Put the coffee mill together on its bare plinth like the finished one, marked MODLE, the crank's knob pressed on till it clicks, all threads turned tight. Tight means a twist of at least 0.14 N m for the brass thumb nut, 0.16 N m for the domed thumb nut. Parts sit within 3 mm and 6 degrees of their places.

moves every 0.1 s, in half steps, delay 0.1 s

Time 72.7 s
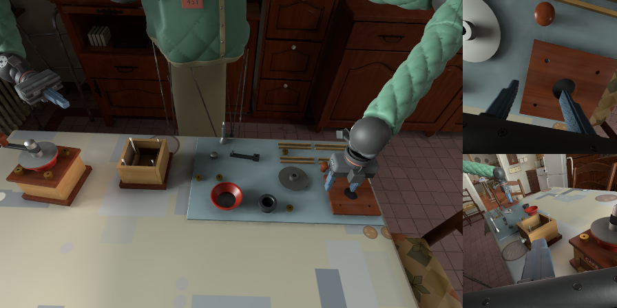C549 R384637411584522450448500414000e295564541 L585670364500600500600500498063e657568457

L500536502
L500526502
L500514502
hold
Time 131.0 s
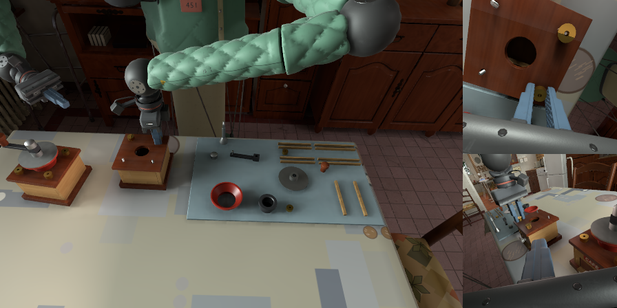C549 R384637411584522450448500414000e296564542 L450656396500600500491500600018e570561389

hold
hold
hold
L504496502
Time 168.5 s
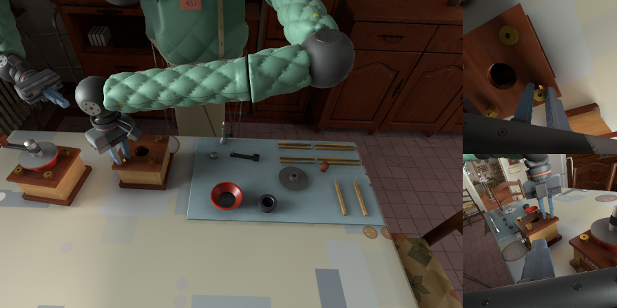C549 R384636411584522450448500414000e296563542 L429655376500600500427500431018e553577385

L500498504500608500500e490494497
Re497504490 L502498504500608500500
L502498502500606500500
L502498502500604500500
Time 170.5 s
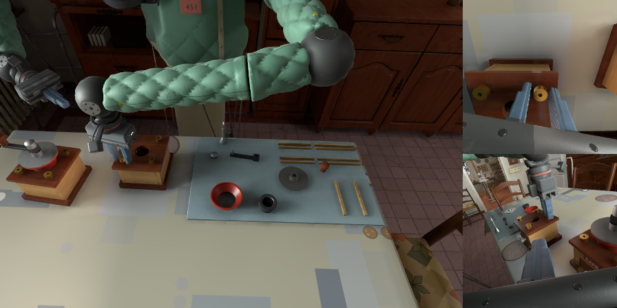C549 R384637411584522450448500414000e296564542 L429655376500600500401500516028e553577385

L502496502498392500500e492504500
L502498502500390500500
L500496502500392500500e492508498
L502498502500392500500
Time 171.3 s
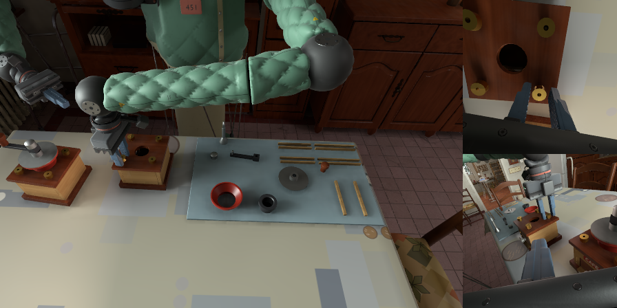C549 R384636411584522450448500414000e296564542 L429655376500600500492500400028e553579385

L500500502500390500500e492514500
L502496502500392500500
L502496502500392500500e494508500
L502498502500388500500
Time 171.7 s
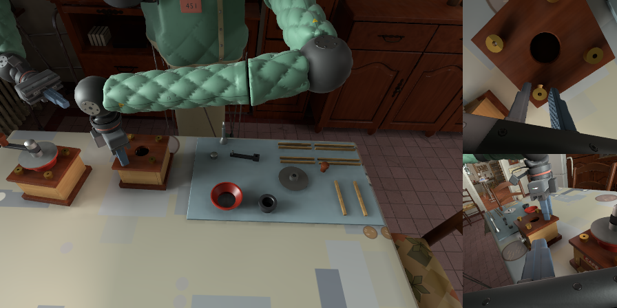C549 R384637411584522450448500414000e296564542 L429655376500600500567500425028e554581385

L502496502500392500500
L502496502500390500500e492512500
L500498502500390500500
L500498504500394500500
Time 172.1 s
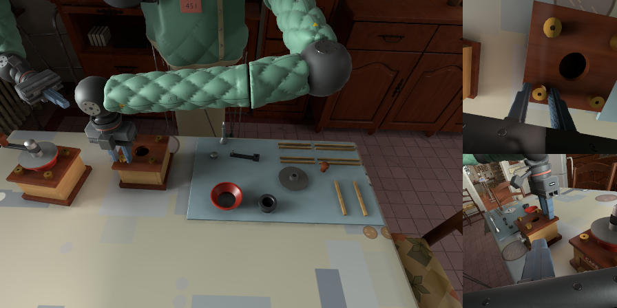C549 R384637411584522450448500414000e296564542 L429655376500600500600500501028e554583385

L502496504500392500500
L502496502498392500500e496516502
L502498502498390500500e492510500
L500498502500396500500
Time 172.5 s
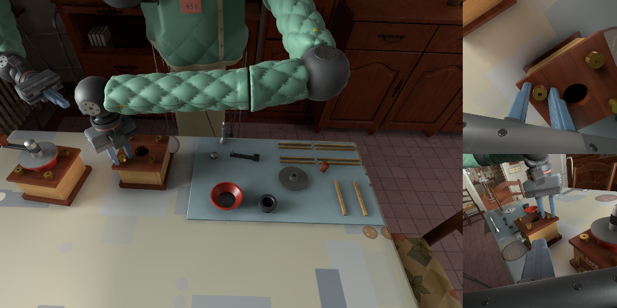C549 R384636411584522450448500414000e296564542 L429655376500600500569500573028e554587386

L500498504500436500500
hold
L502498502500498500500
hold
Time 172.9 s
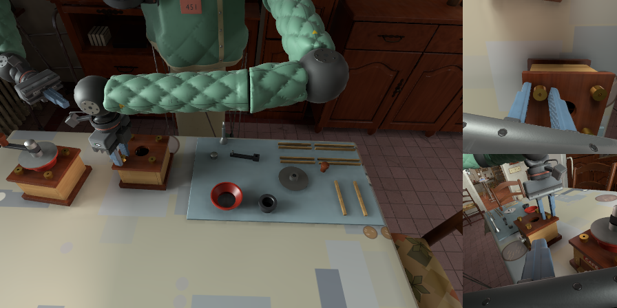C549 R384637411584522450448500414000e296564542 L429655376500600500526500597028e554588386

L502498502500508500487
L502498502500546502500
L502498502500586502500e492490500
L502496502498604500500
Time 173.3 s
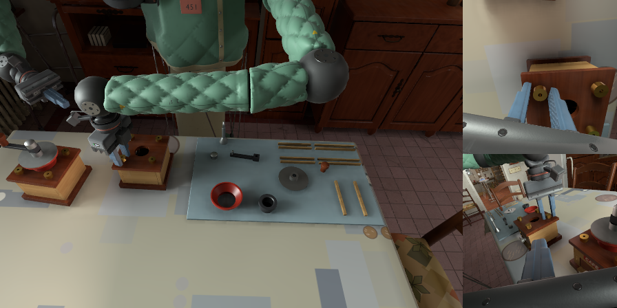C549 R384637411584522450448500414000e296564542 L429655376500600500540500592026e554588386

L502496502498610500500
L502496504500610500500e492490498
L502496504500608500496
L502496504500610500500e488488497
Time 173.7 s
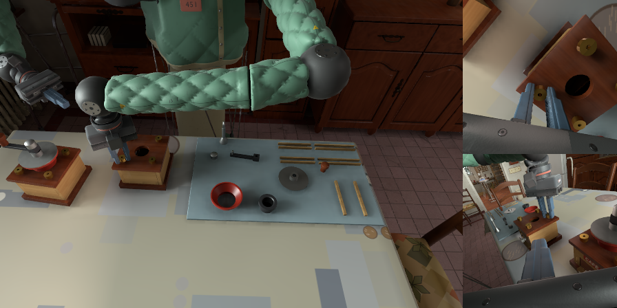C549 R384637411584522450448500414000e296564542 L429656376500600500594500535018e554585386

L502496502500608500500
L502496502500608500500
L502496502500610500500e486488497
L502496502500608500500
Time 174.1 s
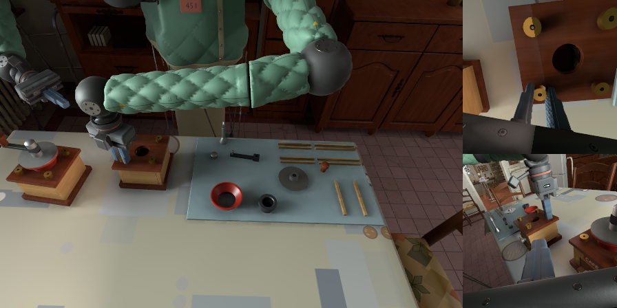C549 R384637411584522450448500414000e296564542 L429656376500600500589500454018e554583385

L502496502500608500500
L502496502500608500500e490496499
L502496502500610500500
L502496502500608500500e490492497
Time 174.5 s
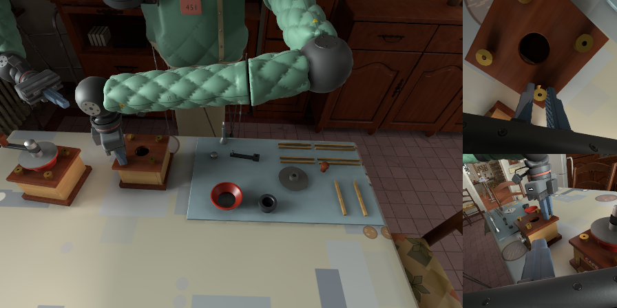C549 R384636411584522450448500414000e296564542 L429656376500600500527500404018e554580385

L502496502498608500500
L502496502498610500500e490496499
L502496502500610500500
L502496502500610500500e490496499
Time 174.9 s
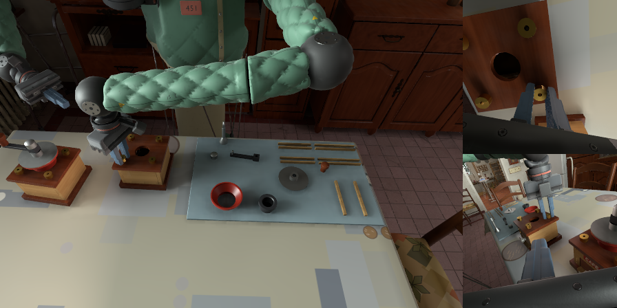C549 R384636411584522450448500414000e296564542 L429656376500600500448500415018e553579385

L500496504500608500500
L500496504500612500500e490494497
L502496502500610500500
L502496502500610500500e494498500
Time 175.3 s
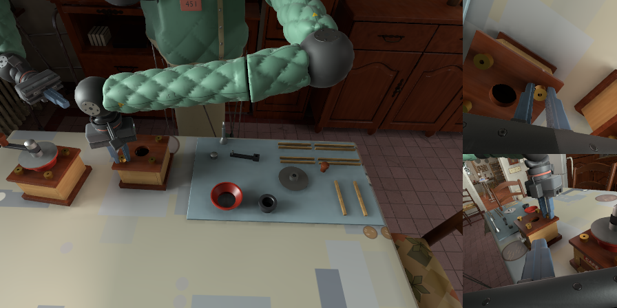C549 R384637411584522450448500414000e296564542 L429656376500600500402500481018e553577385

L502496502500610500500
L502496502500610502500
L502496502500608502500e492496498
L502496502500608500500
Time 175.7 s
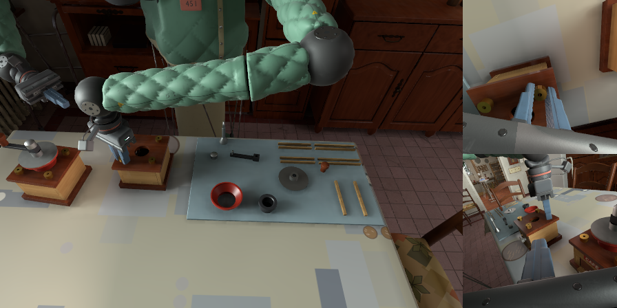C549 R384637411584522450448500414000e296564542 L429656376500600500420500560018e553576385

L502496502500602500500
L502496502500566500500
hold
hold
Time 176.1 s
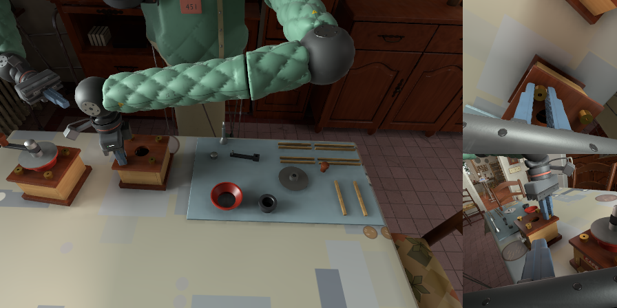C549 R384637411584522450448500414000e296564542 L429656376500600500475500597018e553576385

hold
L502496502500454500510e492500500
L502496502500408500500
L502496502500392500500
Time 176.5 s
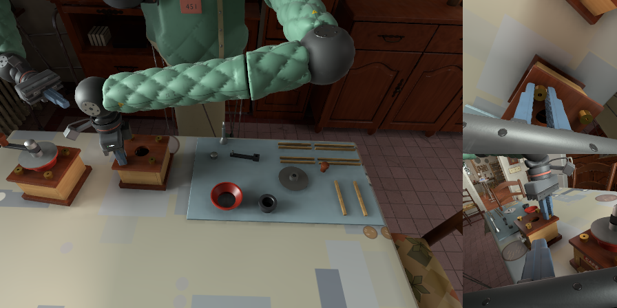C549 R384637411584522450448500414000e296564542 L429656376500600500464500593019e553575385

L502498504500390500500e492506498
L500496502498390500500
L500496502500390500500
L502496502500390500500
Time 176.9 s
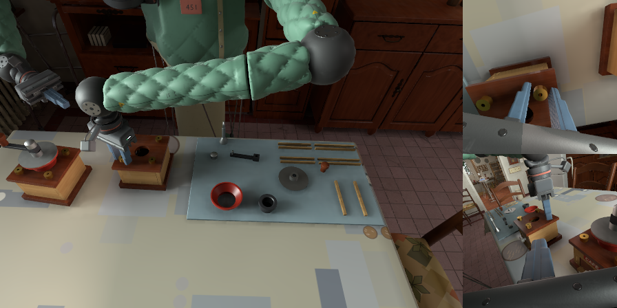C549 R384637411584522450448500414000e296565542 L429656376500600500407500538028e553576385

L502498502500390500500e494510500
L500498504500390500500
L500498502500390500500e490506499
L502498502500390500500
